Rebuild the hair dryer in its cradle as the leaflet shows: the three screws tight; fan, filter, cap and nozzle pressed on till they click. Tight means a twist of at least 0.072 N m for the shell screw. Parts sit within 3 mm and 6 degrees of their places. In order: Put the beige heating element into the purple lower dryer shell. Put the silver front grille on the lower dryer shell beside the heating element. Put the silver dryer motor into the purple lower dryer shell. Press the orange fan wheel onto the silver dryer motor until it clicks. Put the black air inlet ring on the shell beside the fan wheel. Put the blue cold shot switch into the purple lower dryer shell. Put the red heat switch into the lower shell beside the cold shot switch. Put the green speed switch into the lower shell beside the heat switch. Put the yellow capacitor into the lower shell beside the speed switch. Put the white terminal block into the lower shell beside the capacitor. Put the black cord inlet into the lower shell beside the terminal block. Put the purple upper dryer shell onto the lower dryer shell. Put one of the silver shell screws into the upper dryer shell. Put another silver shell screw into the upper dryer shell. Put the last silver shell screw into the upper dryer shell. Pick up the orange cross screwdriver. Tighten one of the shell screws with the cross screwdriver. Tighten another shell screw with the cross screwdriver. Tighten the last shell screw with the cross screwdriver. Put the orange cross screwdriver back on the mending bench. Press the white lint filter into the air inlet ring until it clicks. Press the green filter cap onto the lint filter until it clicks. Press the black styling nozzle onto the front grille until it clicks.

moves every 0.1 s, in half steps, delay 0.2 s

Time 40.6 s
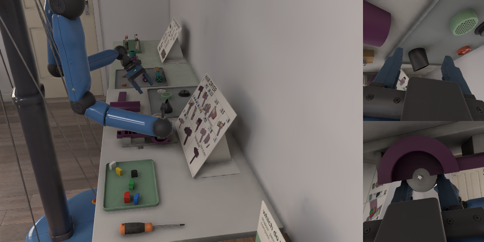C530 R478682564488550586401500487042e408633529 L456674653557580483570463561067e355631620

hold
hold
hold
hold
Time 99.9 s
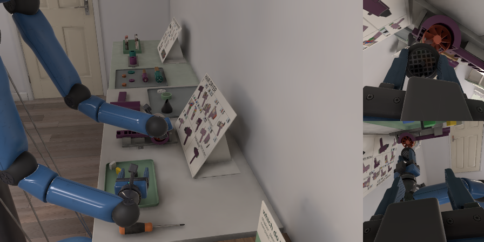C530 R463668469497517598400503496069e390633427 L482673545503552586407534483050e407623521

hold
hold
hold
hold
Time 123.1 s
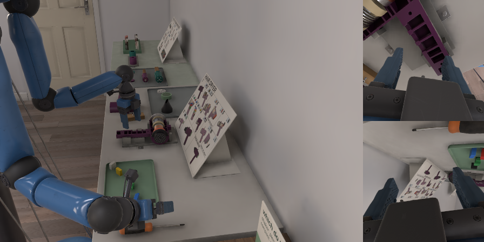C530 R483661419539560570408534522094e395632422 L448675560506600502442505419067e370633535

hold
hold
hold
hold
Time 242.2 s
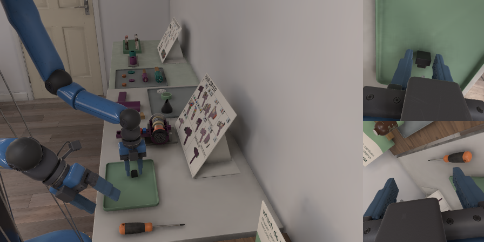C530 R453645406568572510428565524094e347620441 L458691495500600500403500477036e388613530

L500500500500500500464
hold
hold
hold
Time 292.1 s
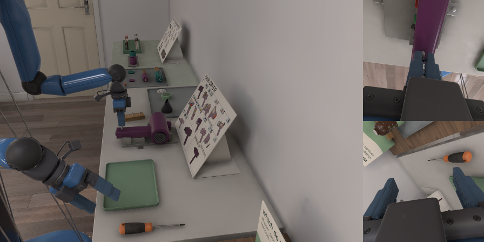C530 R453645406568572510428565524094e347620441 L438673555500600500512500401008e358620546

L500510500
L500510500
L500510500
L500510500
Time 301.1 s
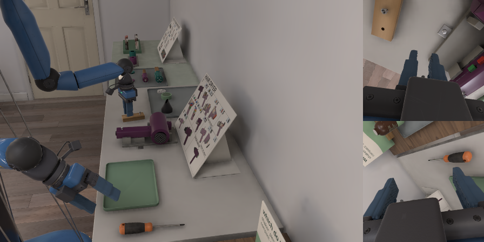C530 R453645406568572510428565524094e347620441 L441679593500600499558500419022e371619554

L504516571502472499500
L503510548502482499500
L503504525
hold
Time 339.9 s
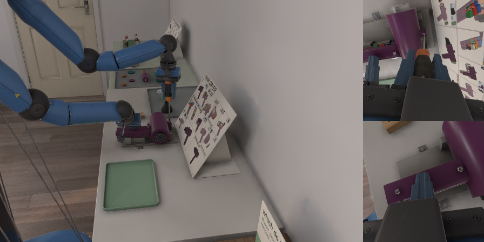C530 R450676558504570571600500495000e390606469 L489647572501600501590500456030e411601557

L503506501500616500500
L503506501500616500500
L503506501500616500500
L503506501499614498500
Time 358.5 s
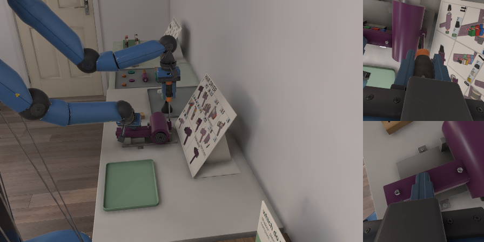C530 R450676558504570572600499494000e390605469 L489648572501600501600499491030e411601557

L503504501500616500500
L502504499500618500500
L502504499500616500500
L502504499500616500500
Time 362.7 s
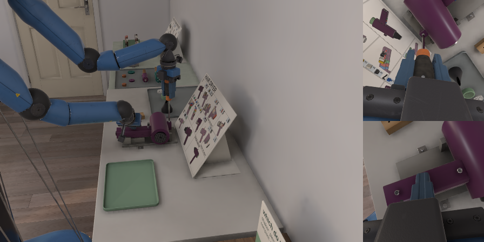C530 R450676558504570572600500494000e390605469 L488646572500600499413500549030e412601557

L503502501500386500500
L503500501498384501500
L503500501498384501500
L503500501500384500500
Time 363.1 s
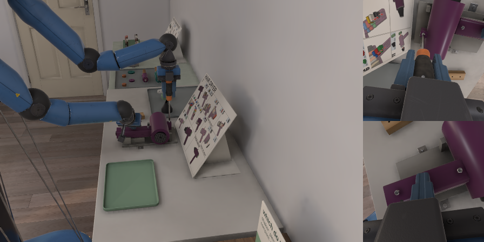C530 R450676558504570572600500495000e390605469 L489646572500600499407500464030e411601557

L503502501501384502500
L503500501499384503500
L503500501498384501500
L501500502500384500500
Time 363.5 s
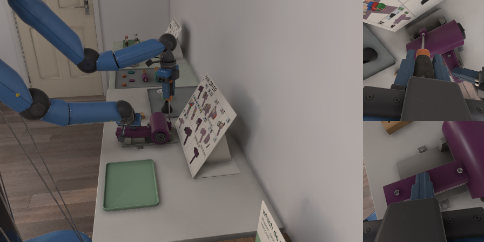C530 R450676558504570572600500494000e390605469 L489646572501600500468500405030e411601557

L501502502500384500500
R494514496 L503500501500384500500
L501500502498386501500
L501500502498386501500
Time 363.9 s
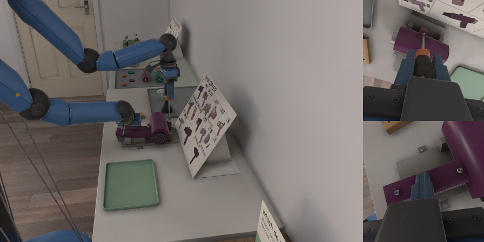C530 R450676558504570572600500495000e390606469 L489646572501600500554500416030e411601557

R497516497 L501502502500384500500
L501500502501384502500
L501500502500384500500
R494516496 L503502501500384500500
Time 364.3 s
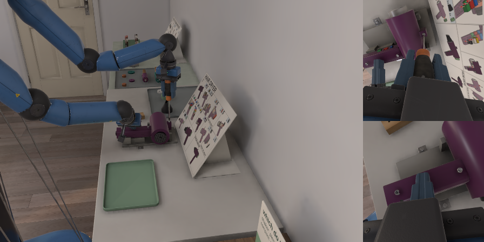C530 R450676558504570572600500495000e390605469 L489646572501600501599500487030e411601557

L502506499498392501500
L502510499500434500500
L501512502500486500500
L501508502500546500500
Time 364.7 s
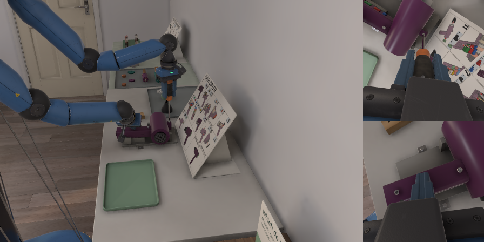C530 R450676558504570572600499494000e390606469 L489647572500600501578500563030e411601557

L501504502500592500500
L503506501500612500500
L503506501501616502500
L503506501503618501500
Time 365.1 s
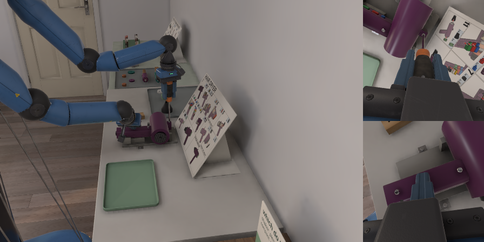C530 R450676558504570572600499494000e390606469 L489648572501600501597499525030e411601557

L503506501500618500500
L503506501500618500500
L503506501500618500500
L503506501500616500500
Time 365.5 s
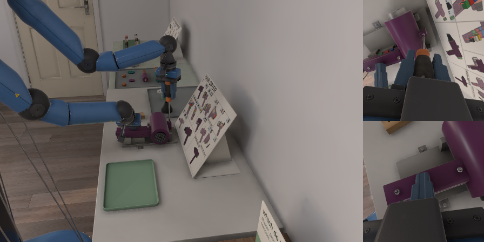C530 R450676558504570572600499494000e390606469 L489648572501600500580499440030e411601557

L503506501500618500500
L502506499500618500500
L502506499500616500500
L500506500500618500500
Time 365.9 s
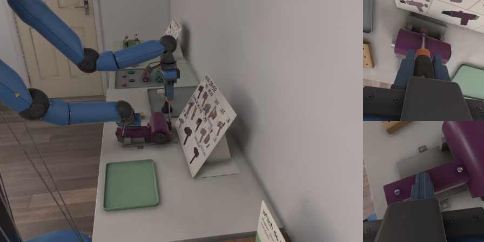C530 R450676558504570572600499495000e390606469 L489648572501600500504500400030e411601557

L501506502499618498500
L501506502500618500500
L502506499500618500500
L502506499500618500500
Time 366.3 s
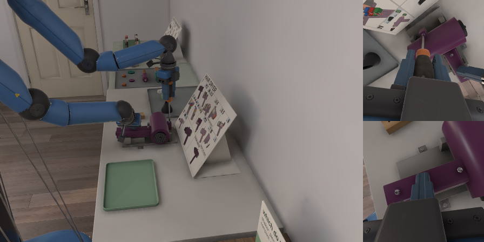C530 R450676558504570572600499495000e390606469 L489648572501600499425500434030e411601557

L500506500500618500500
L501506502500616500500
L501506502500616500500
L501506502500618500500
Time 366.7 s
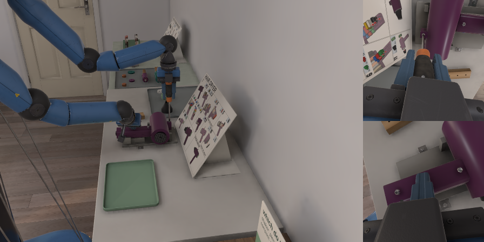C530 R450676558504570572600499495000e390606469 L489648572500600500401500517030e411601557

L501506502500610500500
L501506502498568501500
L500506500498524501500
hold
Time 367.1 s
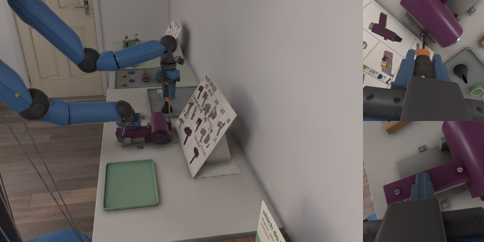C530 R450676558504570572600499494000e390606469 L489648572500600500445500583030e411601557

L502506499
hold
hold
hold
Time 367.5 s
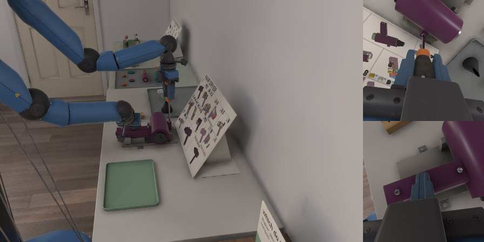C530 R450676558504570572600499495000e390606469 L489648572500600500449500586030e411601557

hold
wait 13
L500498500501494502500
L500492500501482502500
L500492500499444503500
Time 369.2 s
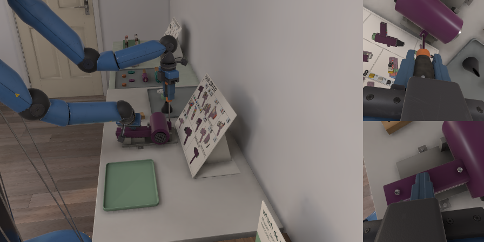C530 R450676558504570572600499494000e390606469 L489648572500600500447500585030e411601557

L503496501498404501500
L503498501500388500500
R495514498 L503500501500386500500
L502502499500384500500
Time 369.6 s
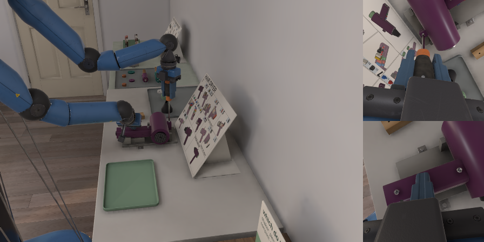C530 R450676558504570572600499494000e390606469 L488646572499600499408500539030e412601557

L503502501498384501500
L503500501498384501500
L503500501501384502500
L503500501501386502500
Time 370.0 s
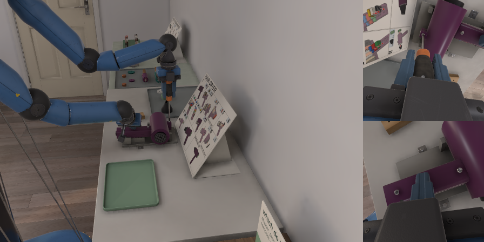C530 R450676558504570572600500495000e390606469 L489647572501600499412500453030e411601557

L503500501498386501500
L503500501498384501500
L501500502500384500500
L501500502500384500500
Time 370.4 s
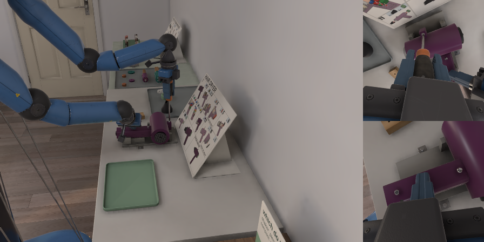C530 R450676558504570572600500495000e390606469 L489647572501600499480499402030e411601557

L501500502498384501500
L503500501498386501500
L503500501501384502500
L500500500501384502500
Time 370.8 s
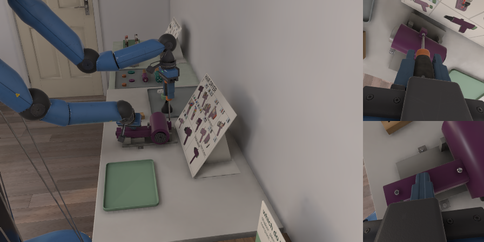C530 R450676558504570572600500495000e390606469 L489646572501600500562499422030e411601557

L500500500500384500500
L501502502500384500500
L501502502498386501500
L501502502498384501500
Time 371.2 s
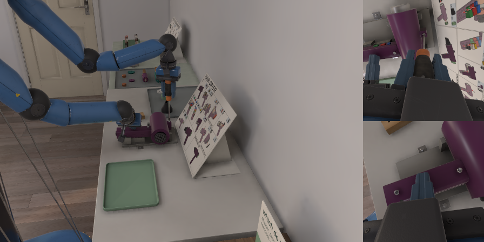C530 R450676558504570572600500495000e390606469 L489647572500600501600500499030e411601556

L500504500500392500500
L500510500500434500500
L502512499500486500500
L501508502500546500500
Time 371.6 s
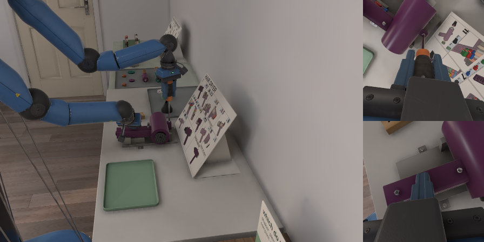C530 R450676558504570572600500495000e390606469 L489647572500600501576499565030e411601557

L501506502500594500500
L501506502500614500500
L503506501501618502500
L503506501501618502500
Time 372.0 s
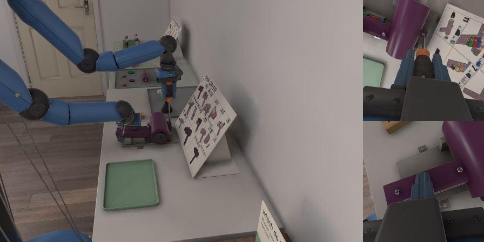C530 R450676558504570572600500495000e390605469 L489648572501600501599499514030e411601557

L503506501500618500500
L503506501500618500500
L503506501502618499500
L502506499502620499500
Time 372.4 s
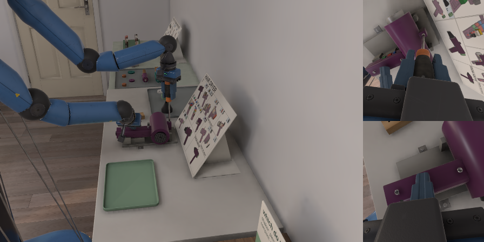C530 R450676558504570572600500495000e390605469 L489648572501600500574499432030e411601557

L502506499500620500500
L503506501500618500500
L501506502500618500500
L500506500500618500500
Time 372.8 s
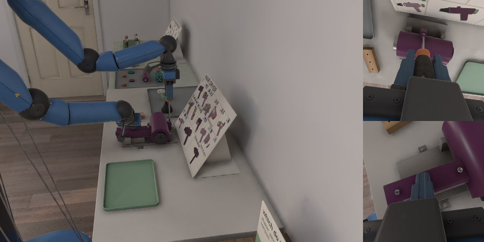C530 R450676558504570572600500495000e390605469 L489648572501600500493500400030e411601557

L500506500500618500500
L502506499500618500500
L500506500500620500500
L500506500500620500500
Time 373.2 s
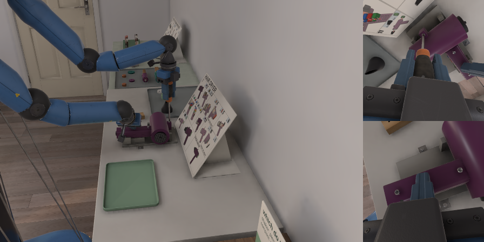C530 R450676558504570572600500495000e390605469 L489648572500600499419500442030e411601557

L501506502498618501500
L501506502498618501500
L500506500500618500500
L500506500500620500500
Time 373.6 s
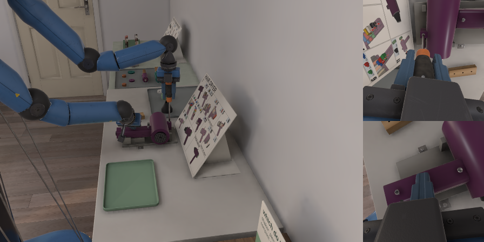C530 R450676558504570572600500495000e390605469 L489648572500600499404500527030e412601557

L500506500500610500500
L500506500498568501500
L500506500498526501500
hold
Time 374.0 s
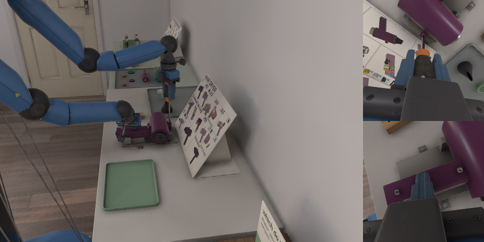C530 R450676558504570572600500495000e390605469 L489648572499600500446500584030e412601557

hold
hold
hold
hold
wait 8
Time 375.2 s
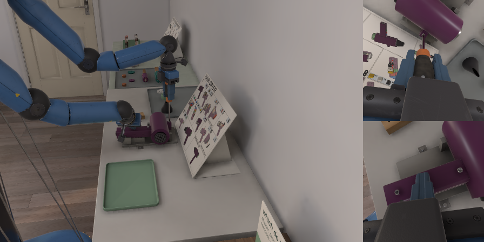C530 R450676558504570572600500495000e390605469 L489648572500600500448500586030e411601557

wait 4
L500498500499494503500
L500492500499482503500
L500492500498444501500
L503496501500406500500
L502500499501388502500
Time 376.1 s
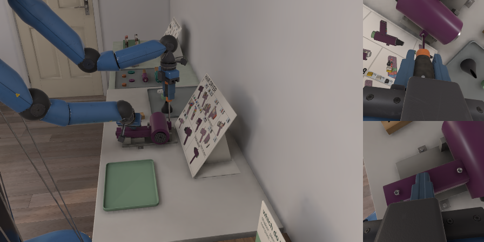C530 R450676558504570572600500495000e390606469 L488647572499600499438500579030e412601557

L502500499501384502500
L503500501500384500500
L503500501500384500500
L503502501498386501500
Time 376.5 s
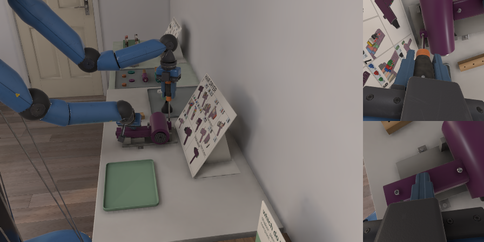C530 R450676558504570572600500495000e390606469 L489647571499600499400500506030e411601557

L503502501498386501500
L501500502500384500500
L501500502501384502500
L503500501499384503500
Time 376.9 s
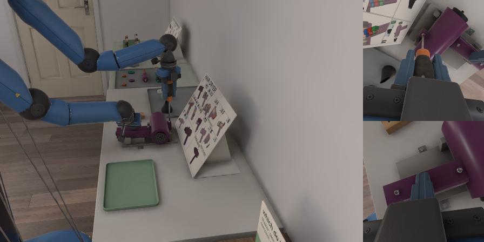C530 R450676558504570572600500495000e390606469 L489647572501600499432500427030e411601557

L503500501500384500500
L501500502500386500500
L501500502498384501500
L503500501498384501500
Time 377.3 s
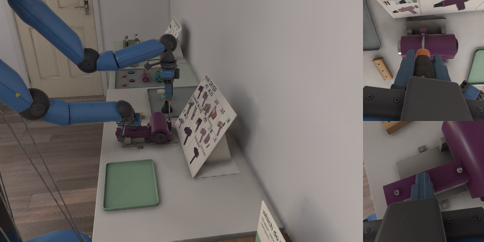C530 R450676558504570572600500495000e390606469 L489647572501600500513500401030e411601557

L503500501500384500500
L501500502500384500500
L500500500500386500500
L500500500498384501500
